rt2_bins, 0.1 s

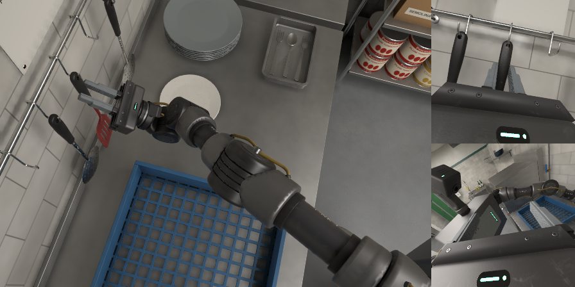R 375 -75 676, -49 86 -17, 87 45 -20, 110. L 765 552 377, 53 66 53, 78 -63 0, 23. Camera 301 551 1116, 28 -23 -93, -51 -86 6

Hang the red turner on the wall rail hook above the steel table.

0 128 128 128 128 128 128 0 128 128 128 128 128 128 255
